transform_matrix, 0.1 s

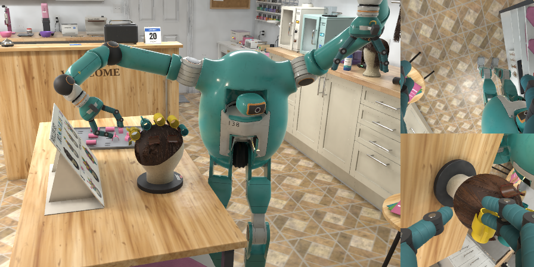R 337 -487 219, -22 64 -74, -55 55 64, 34, tips 0 -26 145, 12 25 146, -12 25 147. L 468 315 496, 0 0 -100, 0 -100 0, 126, tips 0 75 145, 12 -74 147, -12 -74 147. Base. Camera 1752 -113 722, -94 -4 -34, -5 100 2
right matrix: -0.808 -0.545 -0.224 0.337 -0.545 0.546 0.637 -0.487 -0.225 0.636 -0.738 0.219; gripper: 0.034; thumb: 0.000 -0.026 0.145; index: 0.012 0.025 0.146; middle: -0.012 0.025 0.147
left matrix: 1.000 0.001 -0.001 0.468 0.001 -1.000 0.002 0.315 -0.001 -0.002 -1.000 0.496; gripper: 0.126; thumb: 0.000 0.075 0.145; index: 0.012 -0.074 0.147; middle: -0.012 -0.074 0.147
base: 0.000 0.000 0.000

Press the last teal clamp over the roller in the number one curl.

right matrix: -0.777 -0.596 -0.205 0.319 -0.594 0.586 0.551 -0.496 -0.208 0.550 -0.809 0.198; gripper: 0.035; thumb: 0.000 -0.027 0.145
left matrix: 1.000 0.001 -0.001 0.468 0.001 -1.000 0.003 0.315 -0.001 -0.003 -1.000 0.496
